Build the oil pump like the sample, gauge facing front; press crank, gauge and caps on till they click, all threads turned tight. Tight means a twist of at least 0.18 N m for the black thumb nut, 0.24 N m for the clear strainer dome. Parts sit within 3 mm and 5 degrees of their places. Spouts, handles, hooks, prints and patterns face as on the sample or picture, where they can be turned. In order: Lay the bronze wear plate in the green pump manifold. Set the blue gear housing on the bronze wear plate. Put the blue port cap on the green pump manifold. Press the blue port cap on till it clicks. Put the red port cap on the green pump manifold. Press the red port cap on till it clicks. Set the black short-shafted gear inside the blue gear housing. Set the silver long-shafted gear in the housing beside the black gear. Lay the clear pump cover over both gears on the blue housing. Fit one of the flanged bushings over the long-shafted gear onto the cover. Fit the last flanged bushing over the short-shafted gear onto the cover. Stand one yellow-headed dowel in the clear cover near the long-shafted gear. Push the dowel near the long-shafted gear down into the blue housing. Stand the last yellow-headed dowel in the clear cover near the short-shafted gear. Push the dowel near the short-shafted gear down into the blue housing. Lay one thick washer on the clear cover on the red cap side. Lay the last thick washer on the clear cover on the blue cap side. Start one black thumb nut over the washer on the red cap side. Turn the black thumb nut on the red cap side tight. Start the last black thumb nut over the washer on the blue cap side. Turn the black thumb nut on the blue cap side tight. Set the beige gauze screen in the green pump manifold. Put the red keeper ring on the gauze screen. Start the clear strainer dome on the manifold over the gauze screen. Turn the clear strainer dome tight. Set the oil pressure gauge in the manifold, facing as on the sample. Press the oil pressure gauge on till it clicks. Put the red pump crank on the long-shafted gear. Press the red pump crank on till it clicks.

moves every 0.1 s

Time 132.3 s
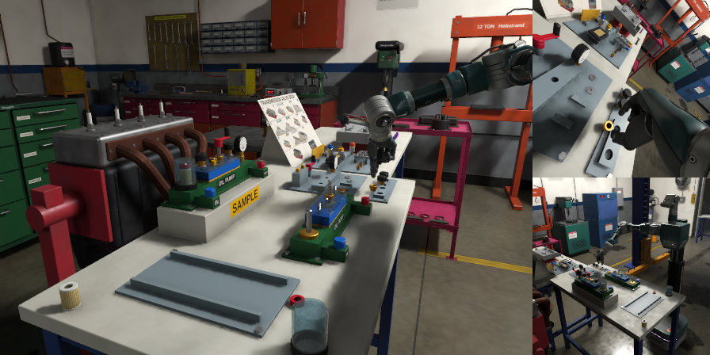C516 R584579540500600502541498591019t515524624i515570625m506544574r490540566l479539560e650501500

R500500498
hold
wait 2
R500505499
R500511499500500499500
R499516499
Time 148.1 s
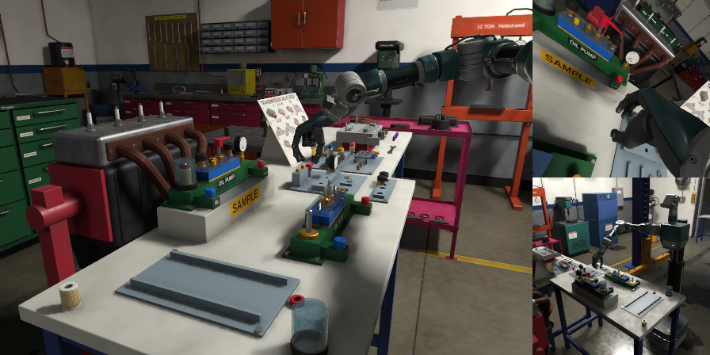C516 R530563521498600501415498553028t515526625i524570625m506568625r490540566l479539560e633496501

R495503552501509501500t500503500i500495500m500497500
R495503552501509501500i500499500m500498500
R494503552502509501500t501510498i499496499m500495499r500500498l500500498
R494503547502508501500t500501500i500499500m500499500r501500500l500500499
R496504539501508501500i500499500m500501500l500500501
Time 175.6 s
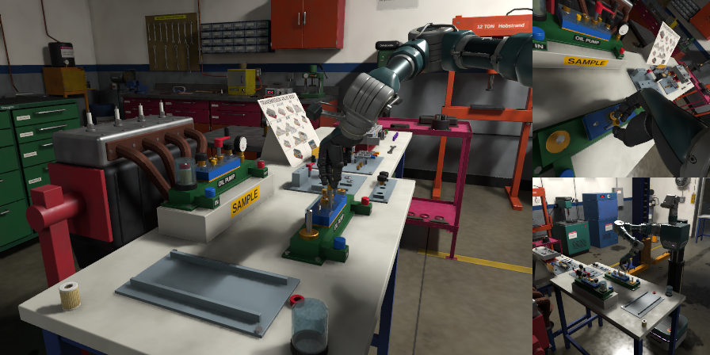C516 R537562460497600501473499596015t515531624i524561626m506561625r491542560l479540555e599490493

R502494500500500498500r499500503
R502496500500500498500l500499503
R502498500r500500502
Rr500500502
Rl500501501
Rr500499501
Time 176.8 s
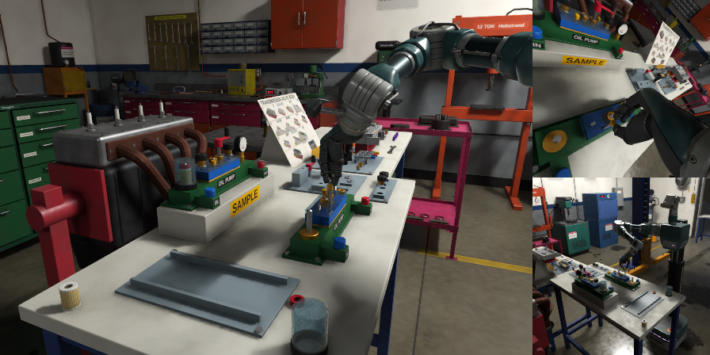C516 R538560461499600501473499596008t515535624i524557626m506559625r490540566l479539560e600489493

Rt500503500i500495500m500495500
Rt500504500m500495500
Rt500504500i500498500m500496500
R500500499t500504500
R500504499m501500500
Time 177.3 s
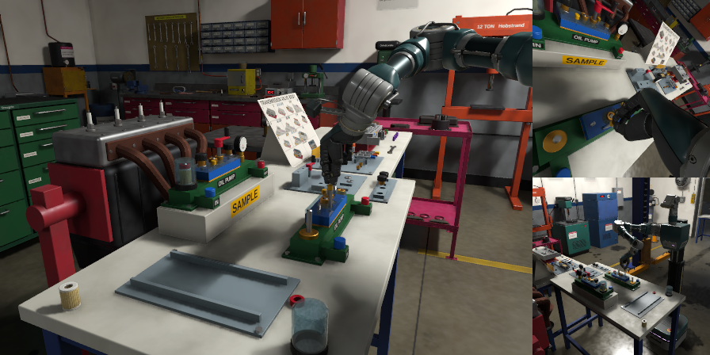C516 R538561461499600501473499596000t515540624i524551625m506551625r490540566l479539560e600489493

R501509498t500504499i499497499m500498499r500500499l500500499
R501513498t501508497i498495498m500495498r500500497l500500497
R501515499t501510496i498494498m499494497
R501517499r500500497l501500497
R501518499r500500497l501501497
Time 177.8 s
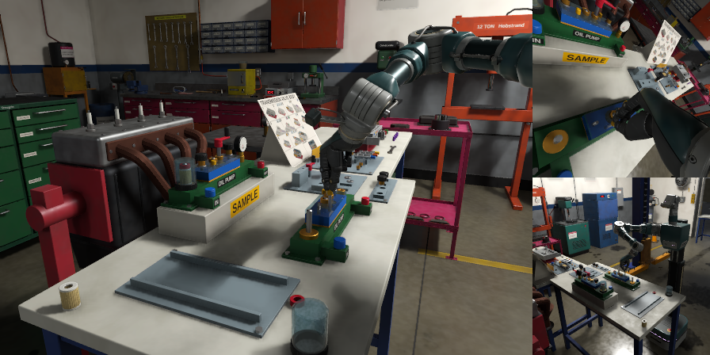C516 R538565461499600501473499596000t514542624i524550625m506550625r490540563l479539557e599492493

R501518499
R501517499500500499500r500500497l500500498
R502516498r500501497l500500498
R502514498
R501511499r500501497l500501498
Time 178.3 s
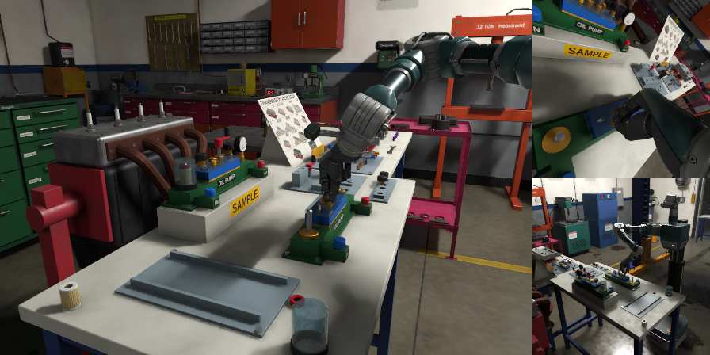C516 R538572461500600501473499596000t514542624i523550625m506550625r490541559l479540553e597495493

R501509499
hold
R501507499r500501499l500501499
R501504499
R502501499
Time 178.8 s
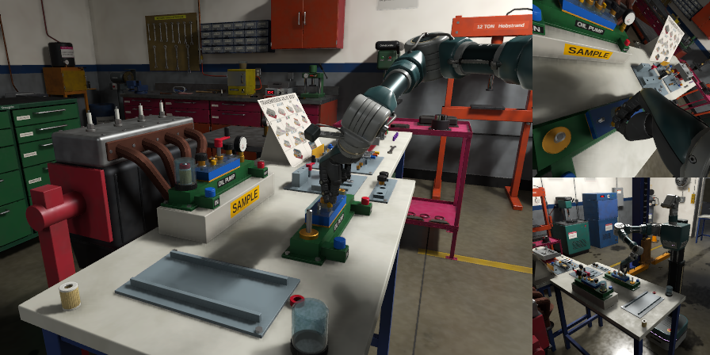C516 R538572461499600501473499596000t514542623i523549625m506550625r490542557l478541551e597496493

R502499499
R501499499
Rr499501499
Ri499495498
hold
Rt502508497i499496498
Rt501504499i499498499m500498499
Rr500500501
Rl501500501
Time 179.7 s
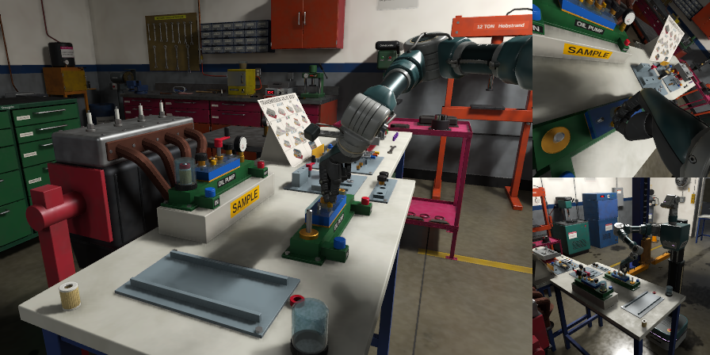C516 R538572461500600501473499596000t515542624i524550625m506550625r489543556l478542551e597495493

R501498499r500499502
R501496499
R501490499
R501484500t501506498m500497499
R502478506t501507498i499497499r500501499
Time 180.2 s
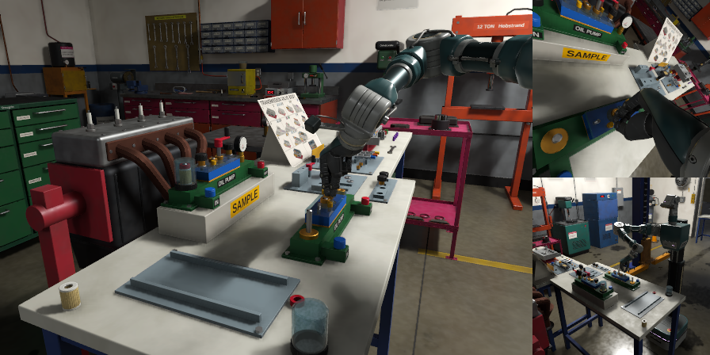C516 R538567461500600500473499596000t515542624i524550625m506550625r490542558l478542552e599494493

R504476511500499500500t501508497i499496498m500496498l500500499
R505480512t501509497m500495498r500501498
R504487509i498495498m499495497
R502492505t501506498i499497499m499497498r500501498l500501499
Rt501502499i499499500m500499499r500500501l501500500
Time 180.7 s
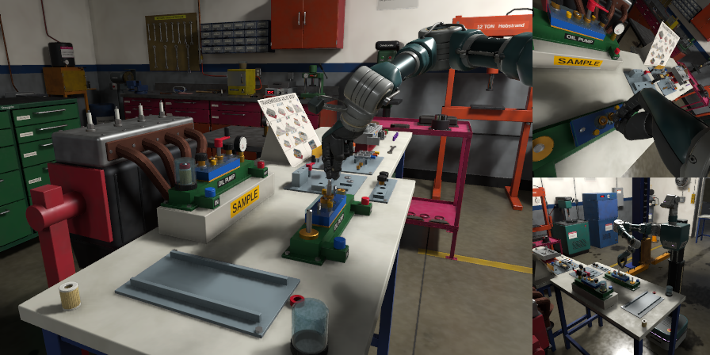C516 R540559467500600500472500596000t515542624i524550625m506550625r490543556l478542551e606490496

R501498500r500499502l501499502
R501499499r500499503
Rr500499503l500499503
Ri500498499
hold
Rt500497501i501506502m499496497
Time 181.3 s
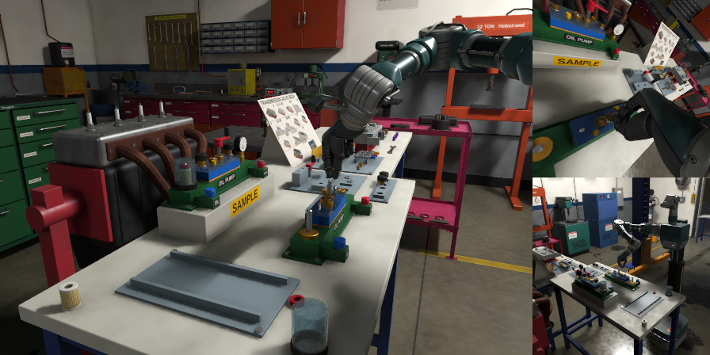C516 R540559467500600500472500596000t515541624i524550625m507550625r490542560l478540554e606489496

Rt500483503i501522504m498489484r500499501
Rt499465503i497541502m498487468r500499503l501500501
Rt498459500i492546497m500495458r500498503l500500502
Rt500462497i493532496m501504467r500498503l500500503
Ri494517495r500500502l500500502
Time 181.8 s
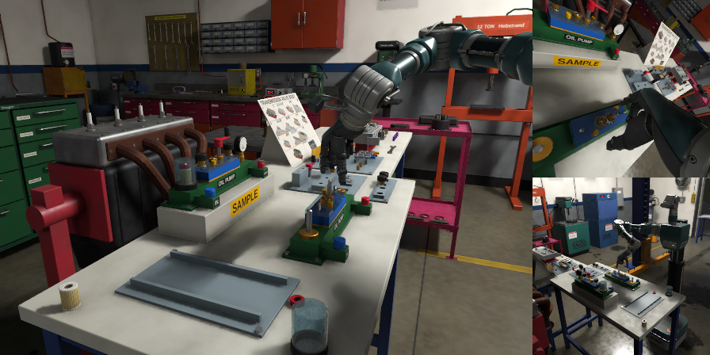C516 R540559467500600500472500596056t514499626i518600626m505540580r490540563l478540556e606489496

Ri497506498m501503495r500500502l500500502
Rm501501498
Rr500500502
R501500501t500508501i499494501l501499502e503497501
R504502508t500514501i499488501
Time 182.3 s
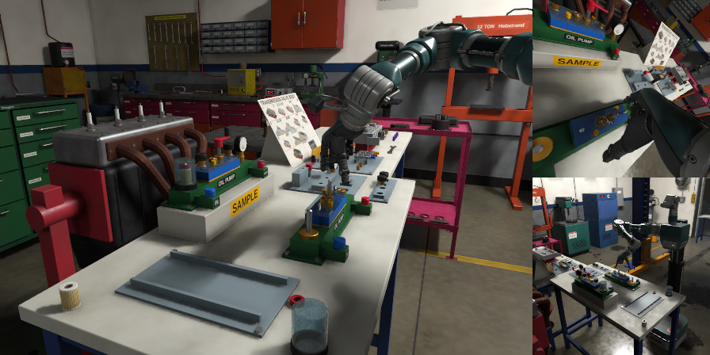C516 R540559467500600500472500596071t515489623i515605624m507544574r490540566l478540558e606489496

R507504519500499500500t500514499i500488501l501499501
R512507533500498500500t500511495i500492499
R515509543500498500500t500511488i500492490
R517510548500498500500t501511484i501489484
R517511549500498500500t501510487i501489484
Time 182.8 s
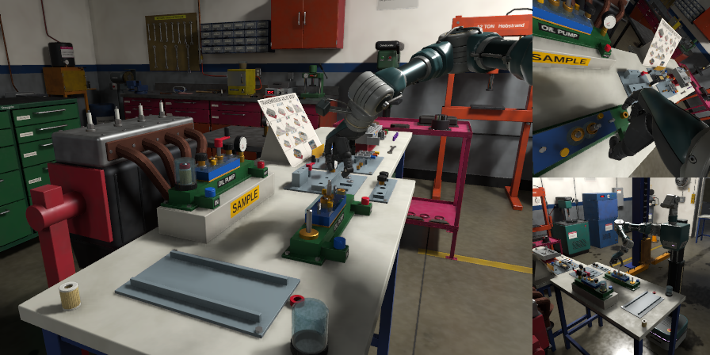C516 R546563485500600500469500595036t516512614i515583617m507544574r490540566l479539560e623492500

R517511549501498500500t501511493i501490491
R517511549501497501500t500503498i501494497e537506501
R517511549t500505499i500498499
R517510549500498501500i500497499
R517511549500498500500
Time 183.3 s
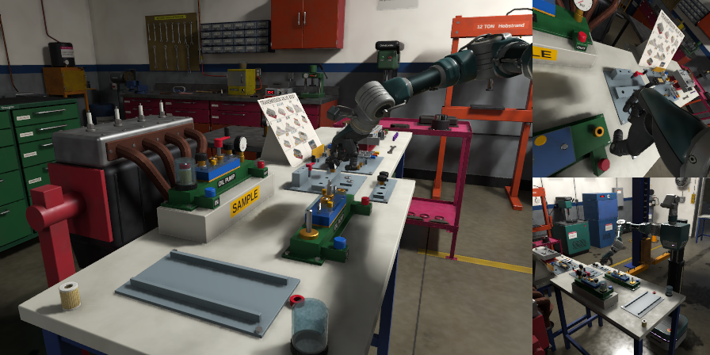C516 R554569512500600500465500594022t516522606i516574608m507544574r490540566l479539560e642496501

R517510550501497500500t500499500i501496499r500501499
R516510549501497500500t500497500i500499500r500501500
R516510549t501500500i500499500
R516510549500498501500t501507499i501494499m500500498r500500498l500500498
R517510549500498501500t500501500i500500501m499500500r500499500l500499500
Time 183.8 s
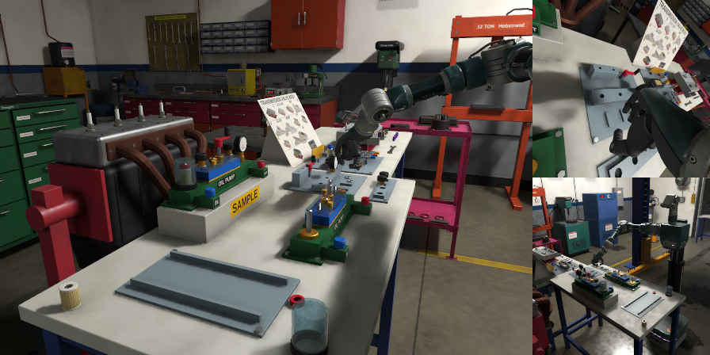C516 R562575536500600500462500592021t517521606i517570607m507544574r490540566l479539560e650499500

R517510549501498500500t500500501m500500501r500500501l500500501
R516510546501498500500i499504501r500500501l500500501e494500502
R514510540501498500500t500499500e491500502
R511510531501498500500e490502502
R507511519e491505501
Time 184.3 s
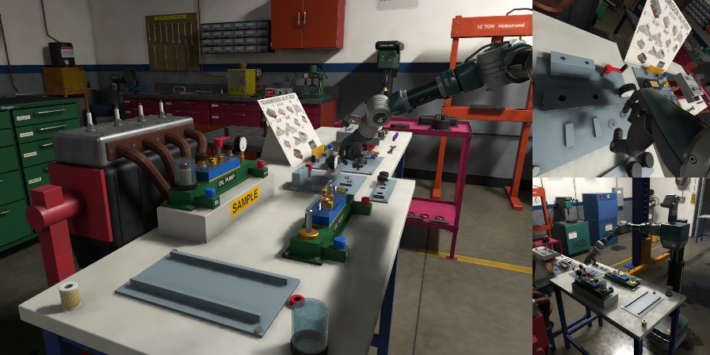C516 R570581561500600500457500590020t517523606i517571608m507544575r490540566l479539560e647500501

R504510508e493505500
R502507501e496504500
hold
R500500498
hold
hold
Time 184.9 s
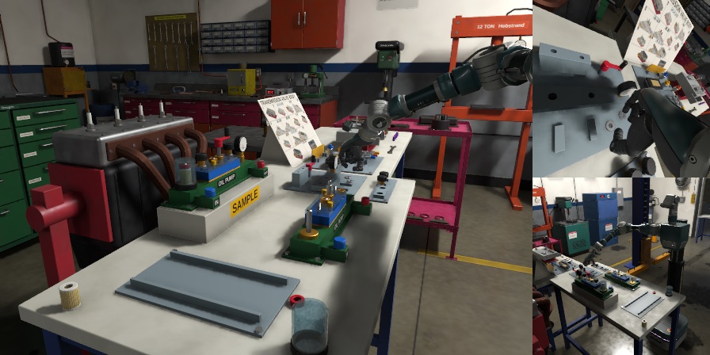C516 R571585564500600500457500590020t517523606i517571608m507544575r490540566l479539560e646501501

R501506498500499501500
R502513497
R502519497499500500500
R501520497
R500518497
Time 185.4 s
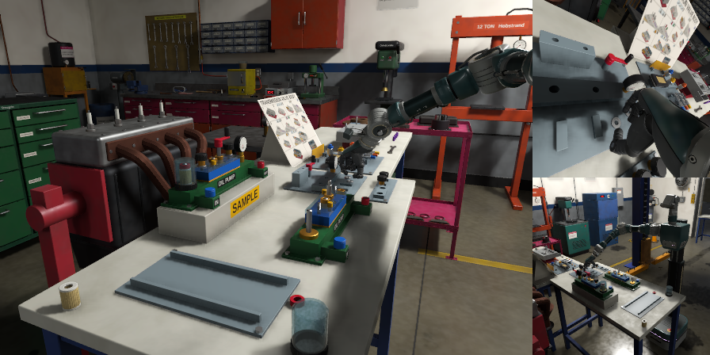C516 R571592563500600499457501590020t517523606i517571608m507544575r490540566l479539560e643503501

R501513498
R501507498
R501503498
hold
hold
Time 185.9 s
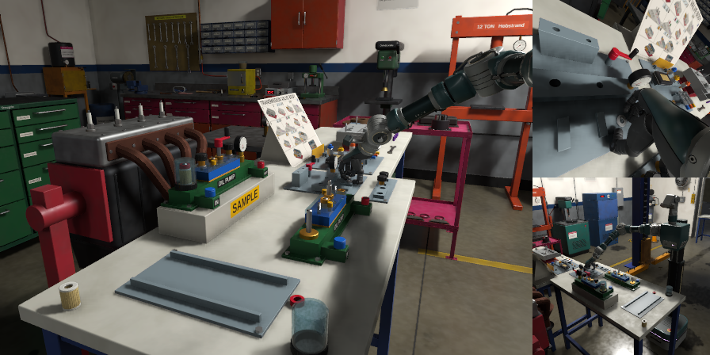C516 R571596563499600500457500590020t517523606i517571607m507544575r490540566l479539560e641504501

hold
R501501498
R501500498
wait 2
Rt500505500i500496501
hold
Ri500495500
Ri500495500
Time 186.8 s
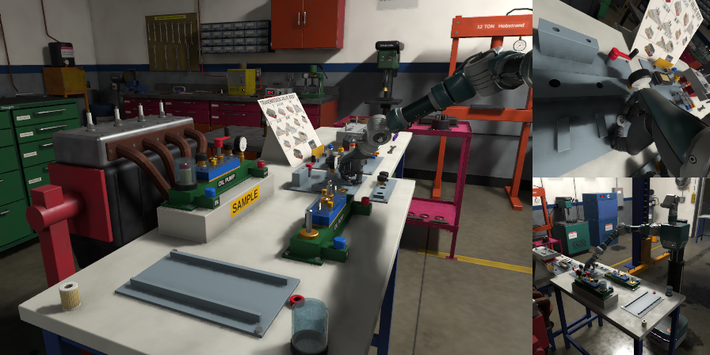C516 R571596563500600500457500590013t517527606i517566607m507544575r490540566l479539560e641504501

Rt500501500
Rt500502500i500496501
Rt500503500i500496501
Rt500504500i500496501
Rt500500499i500499499
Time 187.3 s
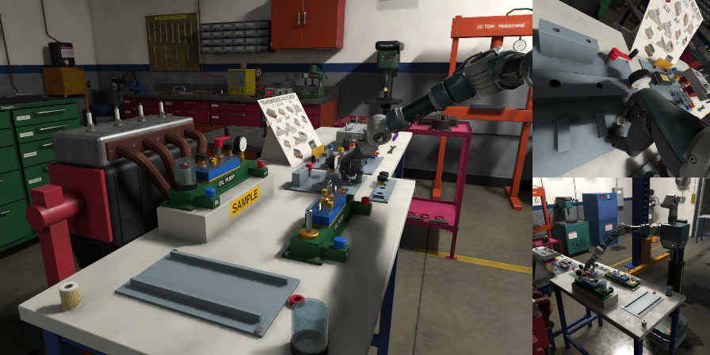C516 R571595563500600500457500590009t517529607i518562608m507544575r490540566l479539560e641504501

Rt501503498i501497498m500500497r500500498l500500498
R501499498r500500497l501500497
R501494498500499500500t501504499i501496499m500500497r500500497
R499488493m500500497r500500497l501501497
R496481485m500500497r500500497
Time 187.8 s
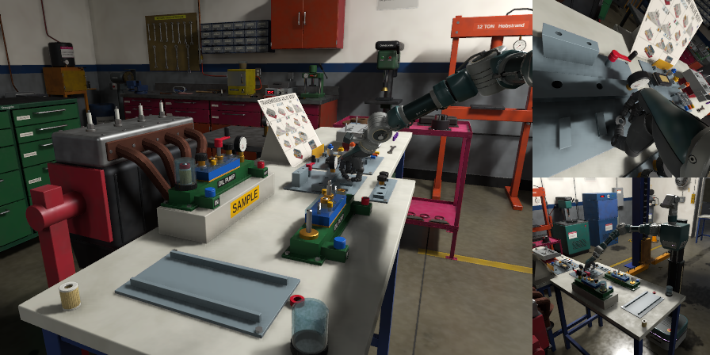C516 R571594563500600499456500590009t518530607i518563608m507544571r490540563l479539557e643504501

R491479472m500500497r500500497l500500498
R488481459m500500497r500500497l500500498
R484484451
R483485449m500500497r500501498l500501498
R483485449
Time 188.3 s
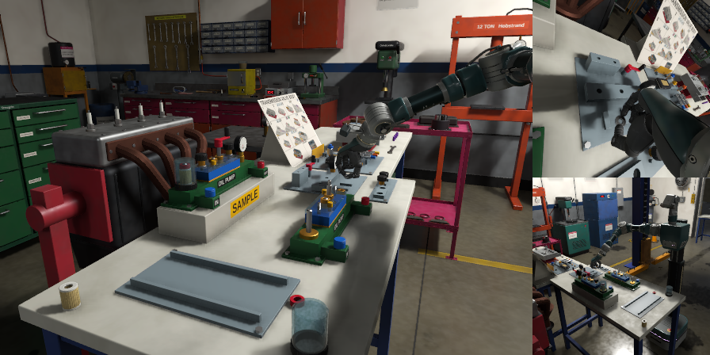C516 R563584540499600500456500590009t518530607i518563608m507544566r491540559l479540553e649502500

R484485449e496496502
R484486449m500501499r499501499l500501499e492496501
R483485449e489496502
R483486449e485497501
R483485449e482496502
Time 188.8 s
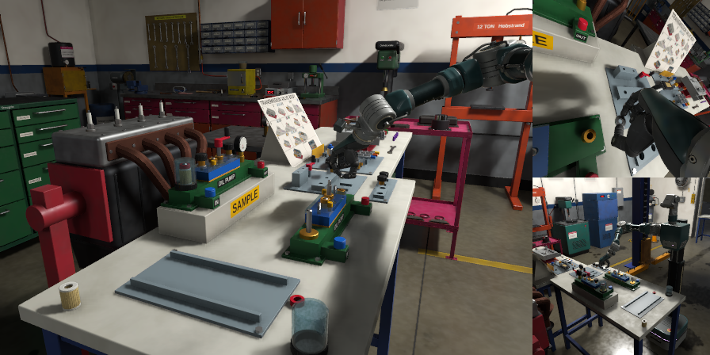C516 R555577514499600500456500590009t518530607i518563608m507545564r490541558l478541552e645500501

R484486449e479497502
R484485449e474495501
R485487452
R486489458
R490495468
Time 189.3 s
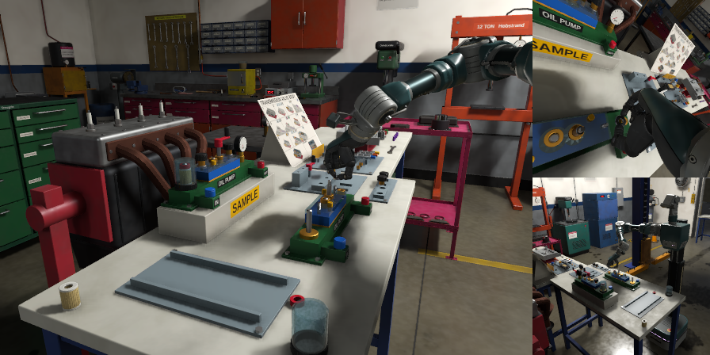C516 R547571492499600500456500590009t518530607i518563608m507545564r490541558l478542552e632497501

R494502479
R498506489
R499506495
hold
hold
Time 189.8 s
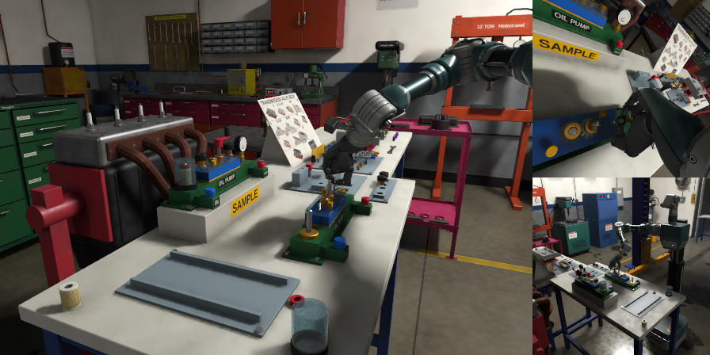C516 R545573487500600499456500590009t518530607i518563608m507545564r490541558l478542552e627498501

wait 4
R500501501500500498500
R499503502500500497500
R499504501
R500504500
R501503499
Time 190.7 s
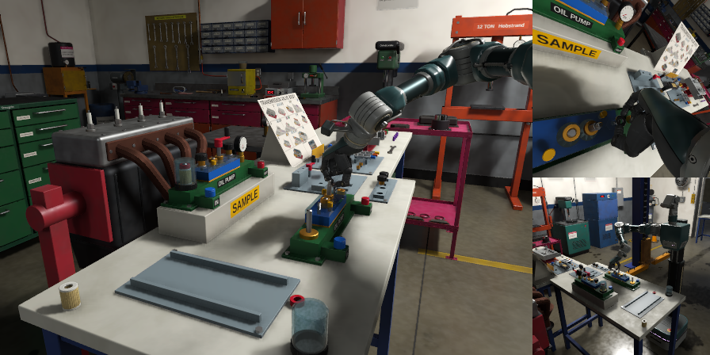C516 R545574488502600499456502590009t518530607i518563608m507545564r490541558l478542552e625498501

R501503499
R501506499
R501509499
R501508499
R501505499
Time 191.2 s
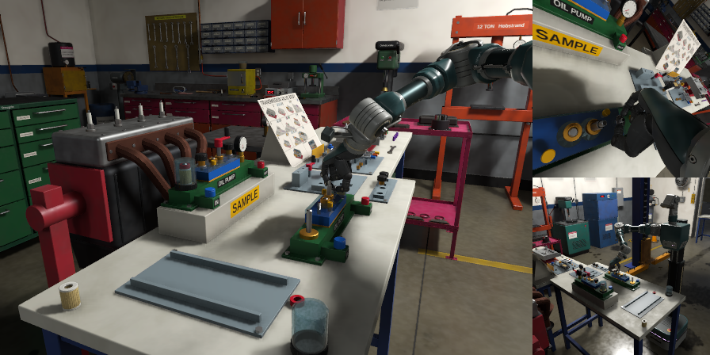C516 R545578488502600499456502590009t518530607i518563608m507545564r490541558l478542552e624500501

hold
hold
R500500498
hold
Rt499502498i500497498r500501500
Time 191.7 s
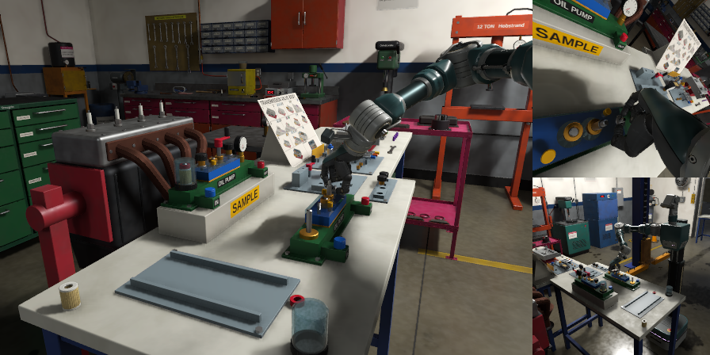C516 R545578488502600499456502590009t518530607i518563608m507545564r490541558l478542552e624500501

R501499499t500501500i500499500
R501498499t500499500i500501500r500499500
Rt500498500r500499500
Rt500497500i500503500
Rt499493500i499508500m500499504r500500502l500500502
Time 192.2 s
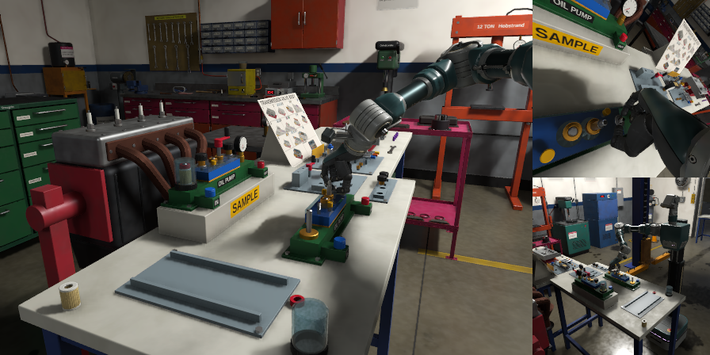C516 R545578488502600499456502590012t518528607i518564608m507545564r490541558l478541552e625500501

R500497498t499495500m500500506r500499506l500500503
R500490498500501500500m500500506l500499504
R501483502m500500506
R506485517500504500500r500500502l501498504
R511491534500507500500r500500502
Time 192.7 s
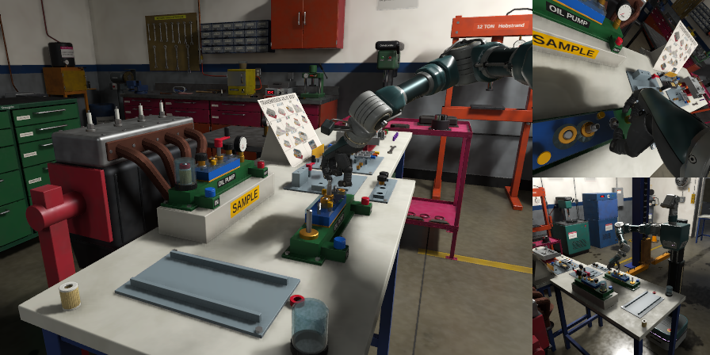C516 R546573490502600499458502591020t517523607i517571608m507544573r490540564l478540557e627498501

R515498546500509500500r500500502l501499503e525498501
R517503551500509500500e522498500
R517505552501509500500l500500501
R517506552501509501500
R518506552501509501500
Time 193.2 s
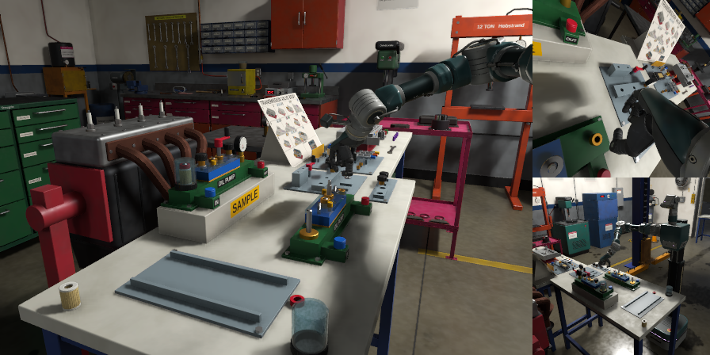C516 R554575517502600499473502596020t517523607i517571608m507544574r490540566l479539560e638498501

R518506552501509500500
R517506552501509500500
R517505552501509501500
R518505552501509501500
R518505552501508500500e494501501
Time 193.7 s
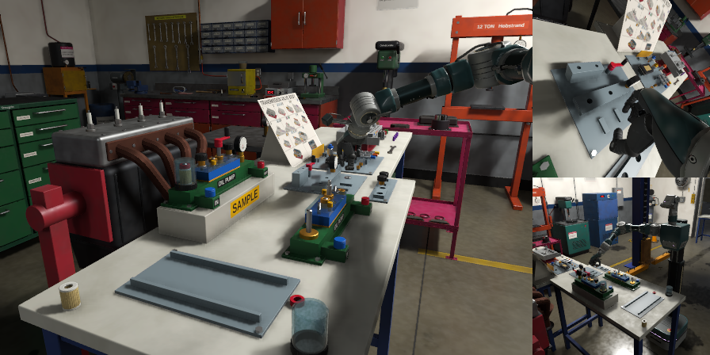C516 R562578542501600499488501599020t517523607i517571608m507544574r490540566l479539560e642500501

R517506552501508500500e487501501
R516506551501509500500e482502501
R515506546501508501500
R513505539501507501500
R510508526501506500500
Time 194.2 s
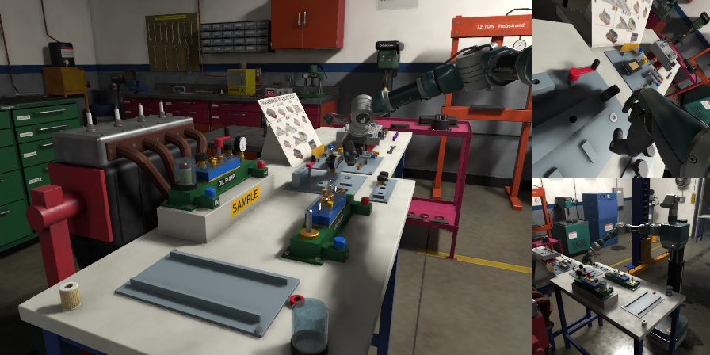C516 R571582571500600499503501600020t517523607i517571608m507544574r490540566l479539560e634502502

R505510513501504500500
R502508504501502500500
R501504499
R501501498
hold
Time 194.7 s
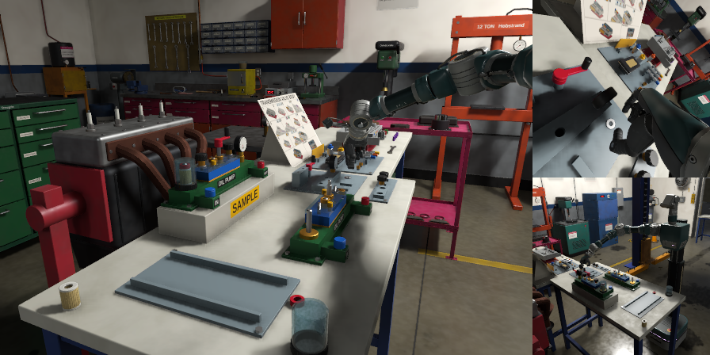C516 R572586575500600499507501600020t517523607i517571608m507544574r490540566l479539560e631504501

hold
hold
R500505498
R499512497
R499517497
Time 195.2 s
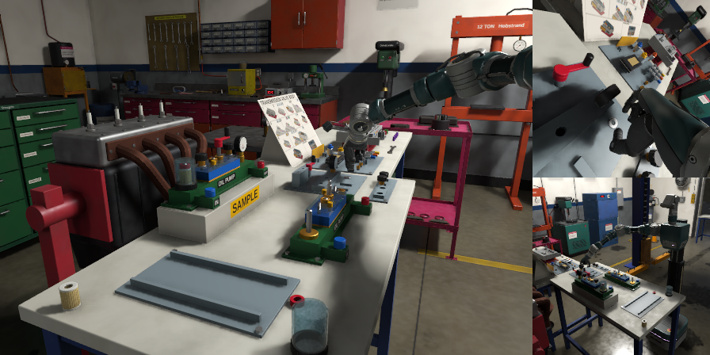C516 R572588575500600499507500600020t517523607i517571608m507544574r490540566l479539560e630505501

R499518498
R500516498
R501512498
R501507498
R501503498
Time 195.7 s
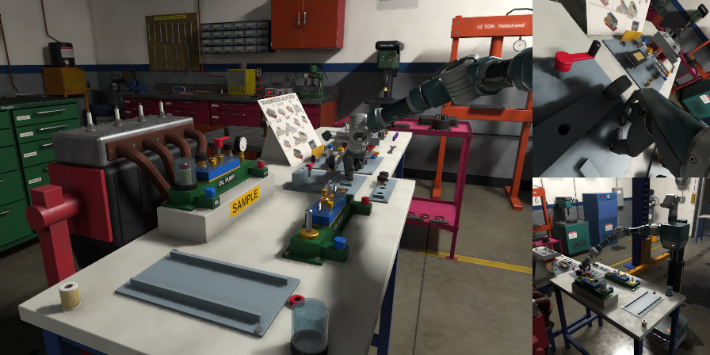C516 R571596575500600500507500600020t517523607i517571607m507544574r490540566l479539560e626509501

Ri499500500
R501501498500500500500
Rt499500500i499500501
R501501498
hold
Rt500500499
hold
R501500497
R501499497500500500500i499501502
Rt500500501
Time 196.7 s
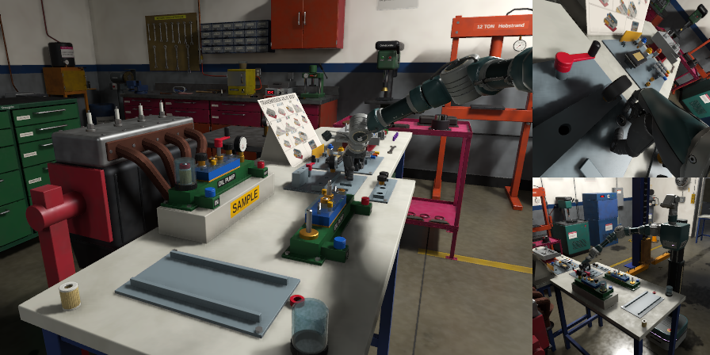C516 R571595575500600500508500600019t517523606i517571608m507544574r490540566l479539560e626509501

hold
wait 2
R501500498t501505500i501495500
hold
Ri501495500
Rt500502500i500495500
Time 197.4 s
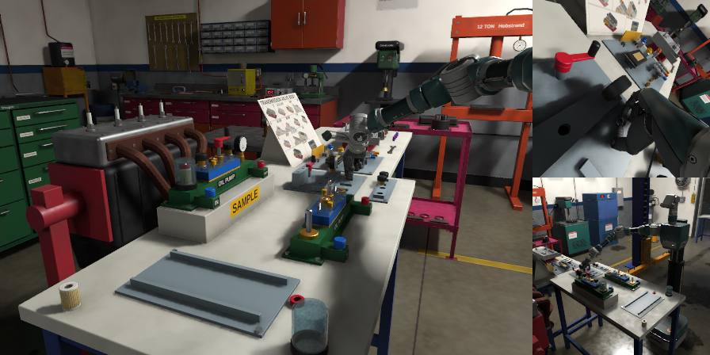C516 R571596575500600500508500600013t517527607i518566608m507544574r490540566l479539560e626509501

Ri500495500
Rt500502500i500495500
Rt500503499i500495500
Rt500500499i500499499
Rt501503498i501497498m500500498r500501498l500500498
Rm500500497r500500497l501500497
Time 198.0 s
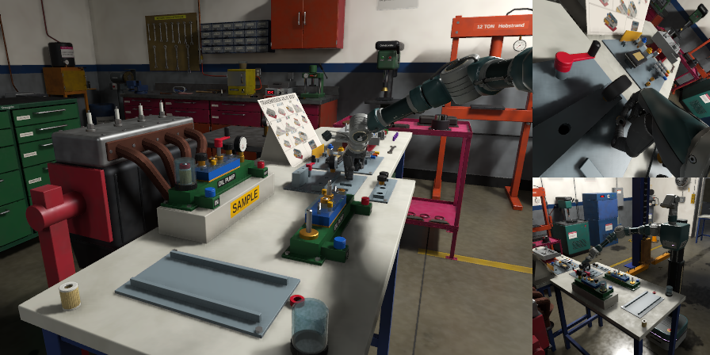C516 R571596575500600500508500600010t517528607i518562608m507544574r490540566l479539560e626509501

R501497498t501504499i501496499m500500497
R501493498t500503499m500500497r500500497l501501497
R498486493m500500497r500500497
R494480482500499500500t499503498i500495498m500500497l500500498
R490477468m500500497r500500497l500500498
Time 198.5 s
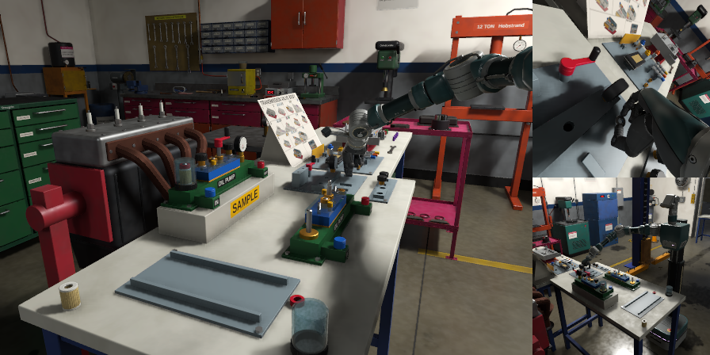C516 R570591572500600500507500600009t518529607i518562608m507544568r490540561l479540555e630506501

R486480456500498500500
R483482449500498500500m500500497r500501498l500501498
R482483447500498500500
R482483447500498500500e502492501
R483484447r500501499l500501499e498493501
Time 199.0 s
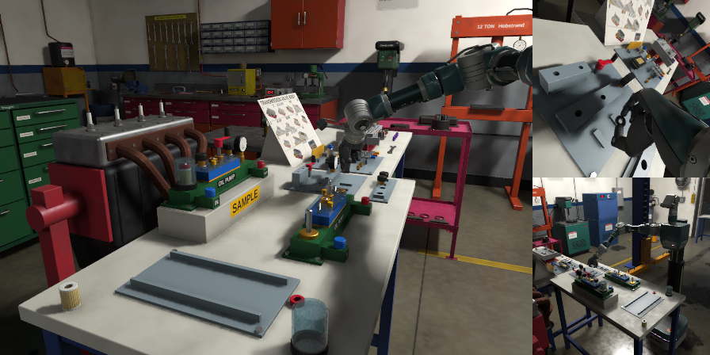C516 R562582547500600501504499600009t518529607i518562608m507544565r490541558l479541553e636501502

R483484446499498499500e495493499
R482484446499498499500e491495500
R482484447499498500500e488496500
R481484447500498500500e483494499
R482484447500498500500
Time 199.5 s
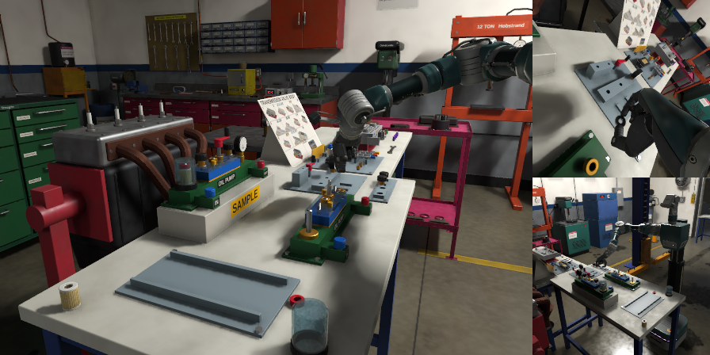C516 R552574520500600500501500600009t518529607i518562608m507544565r490541557l478542552e631498501

R482483447500498499500
R482483447499498500500
R482483447499498500500
R483484447499498500500
R482484447500498499500
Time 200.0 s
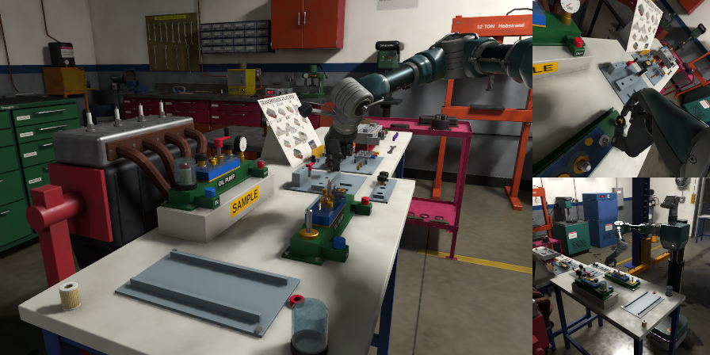C516 R543565493500600500497500600009t518529607i518562608m507544565r490541557l478542552e617495500

R482484447500498499500
R482484447500498500500e460491486
R482489446499498500500
R482498446499498500500
R485512454500498500500
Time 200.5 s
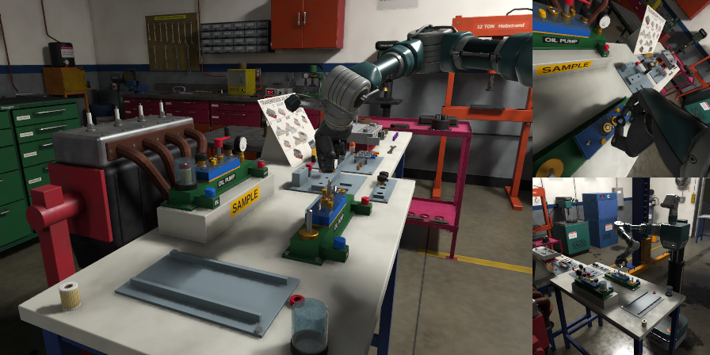C516 R534559465500600500493500600009t518529607i518562608m507544565r490541557l478542552e596492492

R490525467500497500500
R495530481
R499525492
R500516497
R500509499500499500500
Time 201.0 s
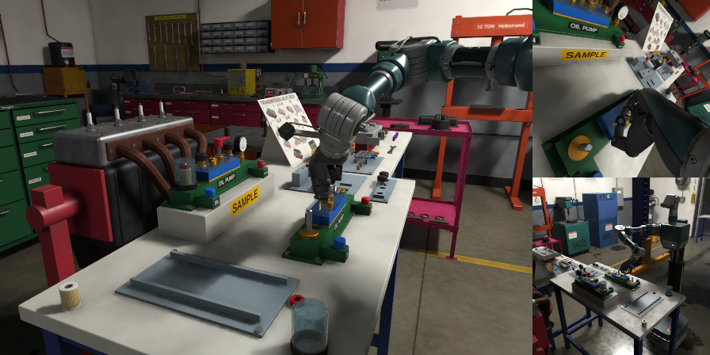C516 R530571456500600500491500600009t518529607i518562608m507544565r490541557l478542552e587498487

R500504499
hold
hold
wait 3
R502501500500500501500
R503503501
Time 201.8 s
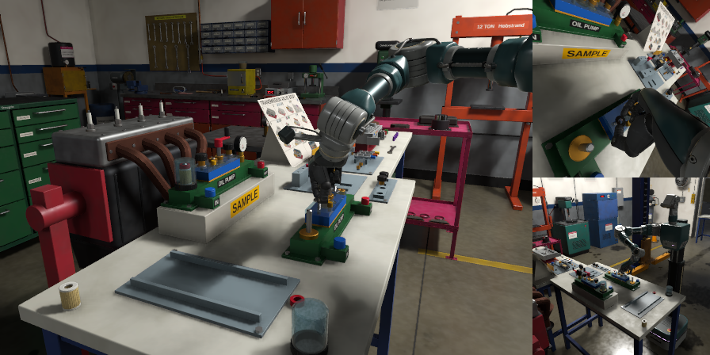C516 R530573456500600500490500600009t518529607i518562608m507544564r490541557l478542552e587499487

R503504500
R501504499
R500504498
R500504499
R501506499t498502499i501494497r499501500
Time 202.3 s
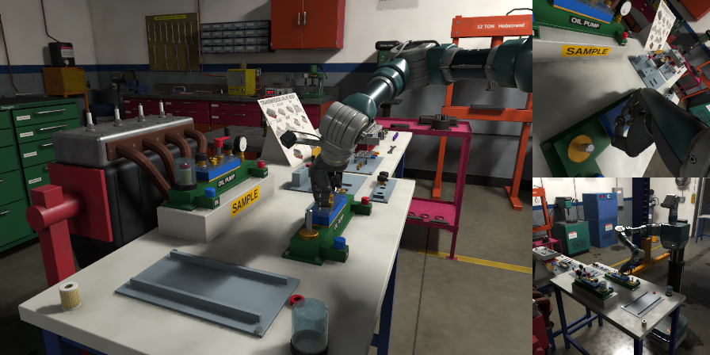C516 R531575457500600500490500600009t518529607i518562608m507544565r490541557l478542552e587500487

R501508499
R500507499
R501505499
hold
hold
